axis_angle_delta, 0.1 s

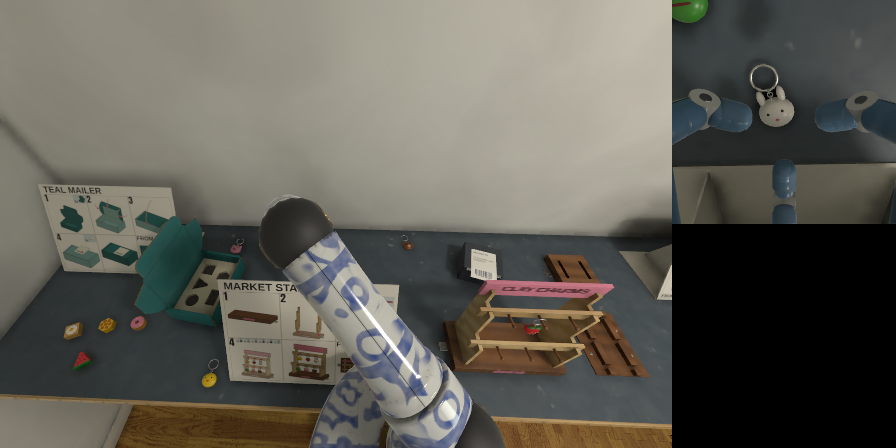R 497 257 834, 8 -1 -100, -51 -86 -3, 47, tips 0 -32 133, 27 15 133, -28 16 133. Base. Head 2 48. Camera 19 154 1607, 67 2 -74, 4 -100 0

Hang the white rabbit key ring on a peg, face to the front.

position: -0.2 1.5 -0.7; rotation: 0.41 0.91 0.00 1.1; gripper: 4.8; index: 0.1 0.1 0.0; middle: 0.0 0.0 0.0
base: 0.0 0.0 0.0
